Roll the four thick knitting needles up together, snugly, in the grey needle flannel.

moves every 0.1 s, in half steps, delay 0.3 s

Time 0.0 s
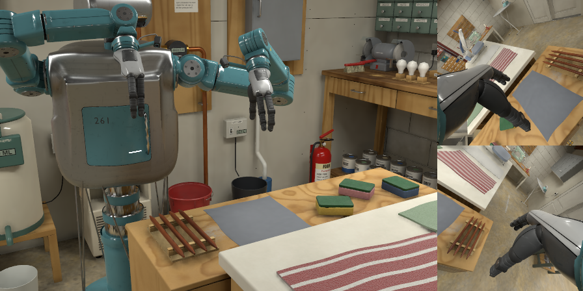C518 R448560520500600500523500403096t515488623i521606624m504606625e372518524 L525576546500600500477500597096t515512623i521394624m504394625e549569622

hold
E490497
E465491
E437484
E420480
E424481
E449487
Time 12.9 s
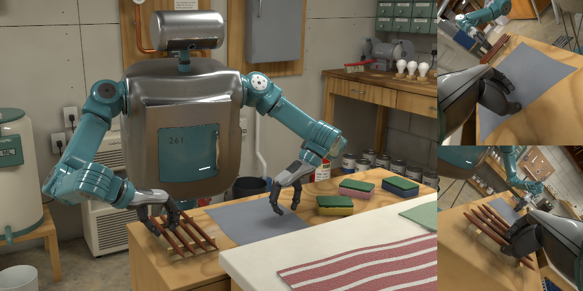C518 R464631499526596514585471544018t515531625i521563626m504563625e395616532 L544636536500600500591500542032t515477624i521429625m504430625e588612606

hold
R503502499t500502500i500499500
Rt500506500i500495500m500496501
R502504501t500506500i500495500
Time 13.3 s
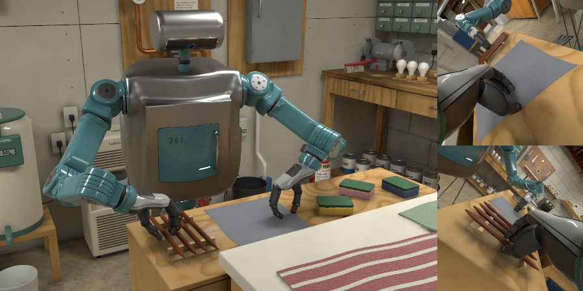C518 R465634499526596514585471544018t515531625i521563625m504563625e396616533 L544638535500600500590500543032t515477624i521430625m504430625e588612606

Ri500495500m500496501
Rt500503499i500499499m500500499 L500504500
Rt501507497i500497498m500499498
hold
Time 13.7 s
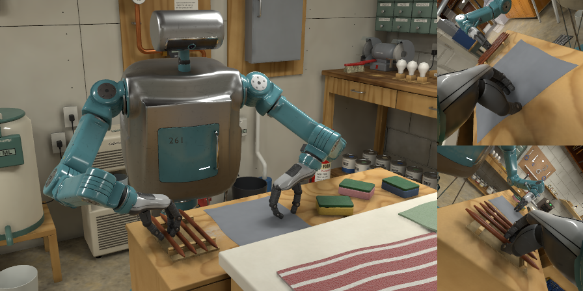C518 R465634499526596514585471544010t515535625i521559626m504560626e396617533 L544638535500600500590500543032t515477624i521430625m504430625e588612606

Rt501507498i500496499m500498499
R502498501i500495499m500498500
R506486502501500496500
R514472503502502494500
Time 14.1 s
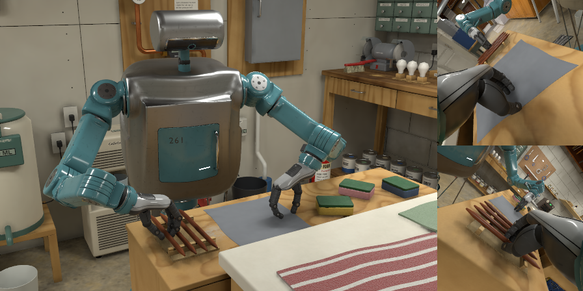C518 R465634499526596514585471544008t515536624i521559625m504560625e396617533 L544638535500600500591500543032t515477624i521429625m504430625e588612606

R532466511502502494500 Lt499500500
R554466522502502494500
R572474531504500495500
R584484533504500495500
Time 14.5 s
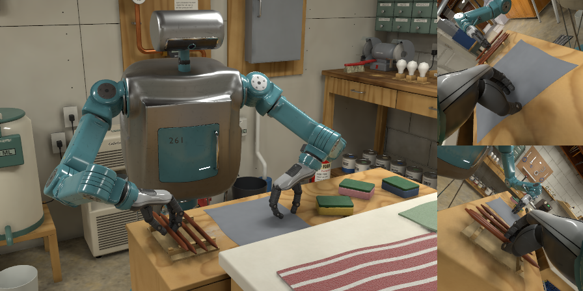C518 R467630500528595515585468543008t515536624i522558625m504559625e396616533 L544637535500600500591500543032t515477624i521429625m504430625e588612606

R589492536503502493500
R591498536503502493500
R590504538503502493500
R590508538503502493500
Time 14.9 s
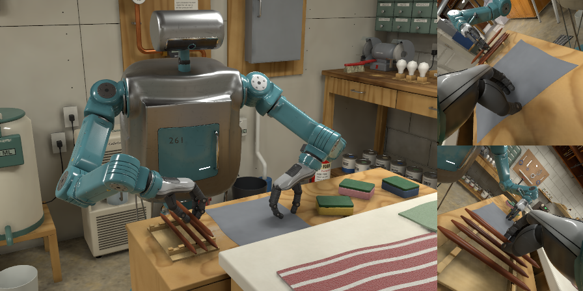C518 R483625506531593517584464542008t515536624i522558625m504559625e404617532 L544638535500600500590500543032t515477624i521430625m504430625e588612606

R588512538502500494500e545506505
R587518535502500494500e530492495
R585524534503502493500e529492497
R582530533503502493500e539502509
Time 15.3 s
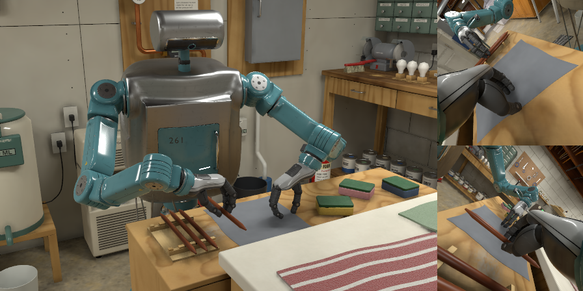C518 R502626514536591518582459540008t515536624i522558625m504559625e415620534 L544638535500600500590500543032t515477624i521430625m504430625e588612606

R569532528503502493500
R552534521502502494500
R530528512
R513520505
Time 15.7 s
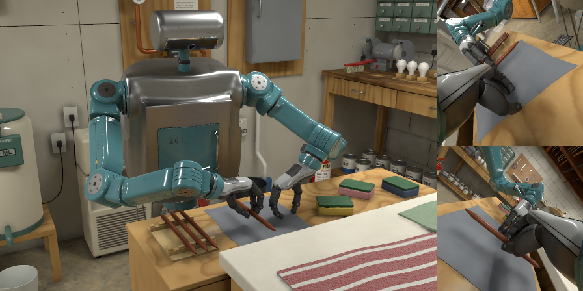C518 R520631522540589520581455539008t515536624i522558625m504559625e423619534 L544638535500600500590500543032t515477624i521429625m504430625e588612606

R504510501
R502504501
hold
hold
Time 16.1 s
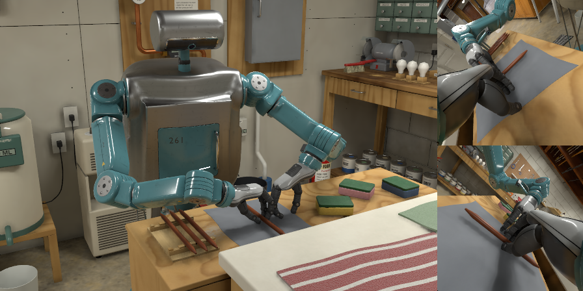C518 R526636524542588521580453538008t515536624i522558625m504559625e428621537 L544638535500600500590500543032t515477624i521429625m504430625e588612606

R502502501t501505498i499497499
R504500501t500501499i499500499m500501499
Rt500496500i500503500m500503500
R502496501t500494500i500504500m500504500
R493482497499500502500t500494501i500504501m500504501
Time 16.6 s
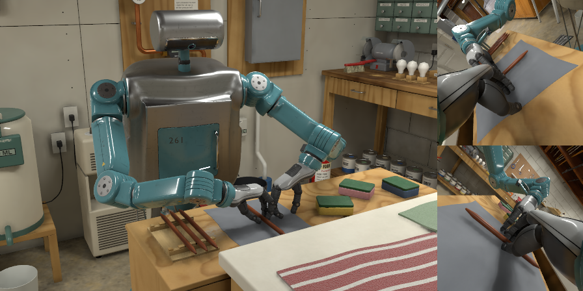C518 R526636524542589521580454538008t515536624i521559625m504559625e428622537 L544638535500600500590500543032t515477624i521429625m504430625e588612606

R478466491496498505500t500495501i500502500m500504501
R452460479495498507500t500499500m500503501
R430462470497498507500m500501500
R413466463497498507500m500499500
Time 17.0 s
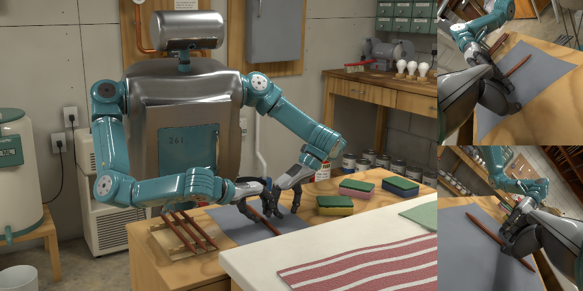C518 R525634524541589520581454538018t515531624i521563626m504563625e428621536 L544638535500600500591500542032t515477624i521429625m504430625e588612606

R406472460496498509500
R402478459496498509500
R402482459496498509500
R402488459497498507500
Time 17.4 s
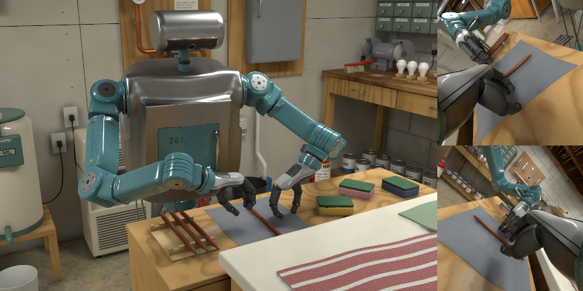C518 R509626517536592517582460540018t515530624i521563625m504564625e419618532 L544638535500600500590500543032t515477624i521429625m504430625e588612606

R402492459497498507500
R402498459498498510500
R406504460498498510500
R425514468
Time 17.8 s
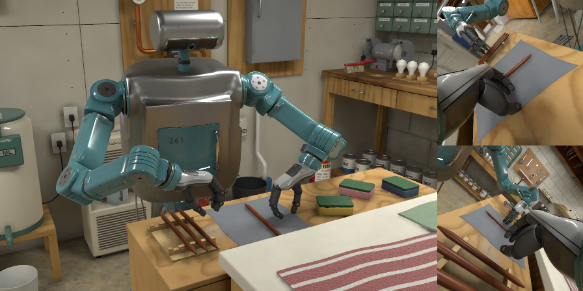C518 R488623509531594515584466542018t515530624i521563625m504563625e406614529 L544638535500600500590500543032t515477624i521429625m504430625e588612606

R448520479
R474514490
R491506496
hold
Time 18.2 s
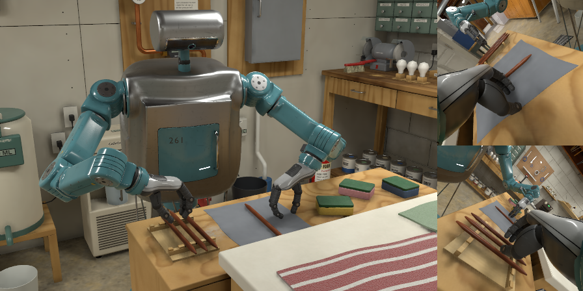C518 R471624502526595514585470543018t515530624i521563625m504563625e395611529 L544638535500600500590500543032t515477624i521429625m504430625e588612606

hold
R507514503
R515526506
R515534506
R511532504
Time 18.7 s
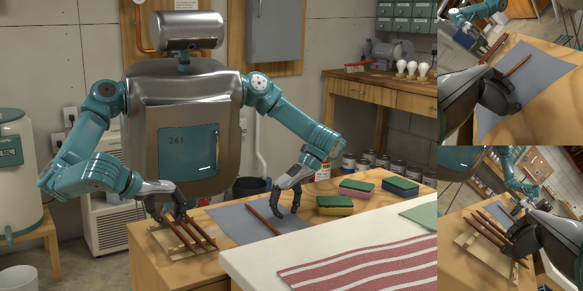C518 R468626501526596514585471544018t515530624i521563625m504563625e393611530 L544638535500600500590500543032t515477624i521429625m504430625e588612606

R507526503
R506518502
R502510501 Lt501500500
Lt501500500
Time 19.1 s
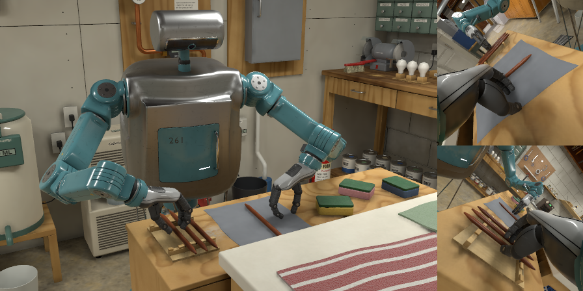C518 R471632502526596514585471544018t515530624i521563625m504563625e395614531 L544638535500600500590500543032t515477624i521429625m504430625e588612606

Rm500502500 Lt500500501
Lt499500500
hold
Rm500502501
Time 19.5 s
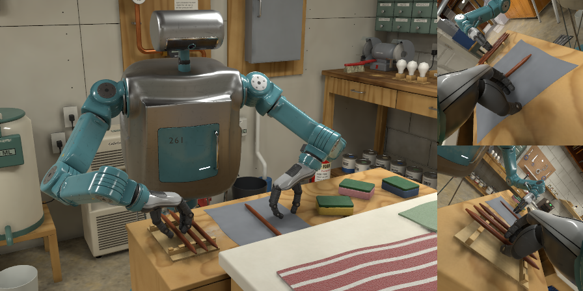C518 R471634502526596514585470543017t515530624i521563625m504562625e395615532 L544638535500600500590500543032t515477624i521429625m504430625e588612606

Rt500502500i500498500m500499501
R503500499t500504500i500496500m500497500
R504500500m500496500
Rt500504500i500496500m500495500
Rt500504500i500496500
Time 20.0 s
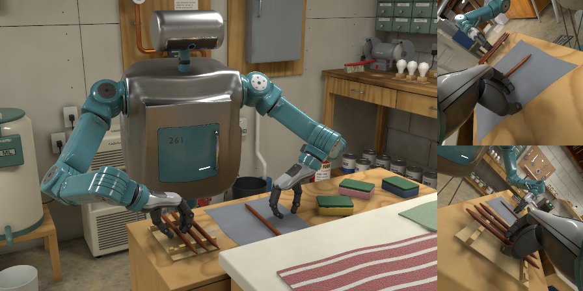C518 R471634502526596514585471543017t515531624i521563625m504563625e395615532 L544638535500600500590500543032t515477624i521429625m504430625e588612606

Rt500502500i500499500m500501500
Rt501505498i500498499m500500499
hold
R502498501t500507498i500495499m500497499
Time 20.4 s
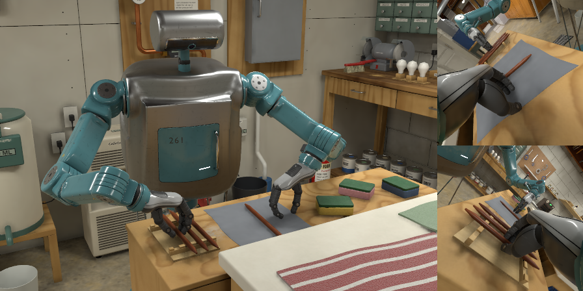C518 R472634502526596514585471544010t515534624i521558625m504558626e395615532 L544638535500600500590500543032t515477624i521429625m504430625e588612606

R504486501501502498500
R511472504502502494500
R532466513503504493500
R554466522503504493500
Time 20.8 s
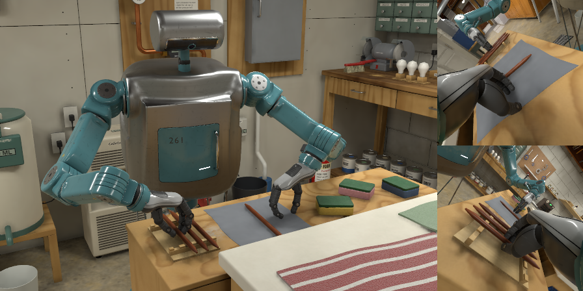C518 R472634502526596514585471544009t515535624i521558625m504559625e395615532 L544638535500600500590500543032t515477624i521429625m504430625e588612606

R572474529503502493500m500499500e533502492
R585484534503502493500
R591494536503504493500 Lm499500500
R591502536503504493500t501501500m500499500
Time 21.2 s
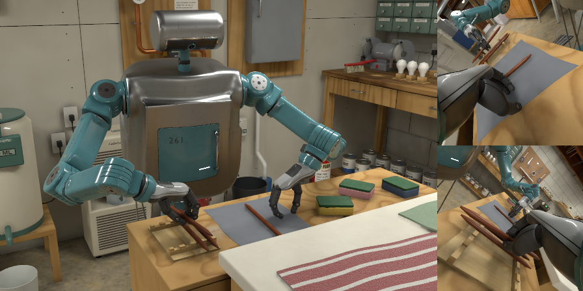C518 R478627505530594515585466541000t515540623i521554624m504556624e398615531 L544638535500600500590500543032t515477624i521429625m504430625e588612606

R589510536503504493500 Lm499500501
R589518536503504493500 Lm500500501
R587526535503504493500t500502500i500499500
R584532533503502493500
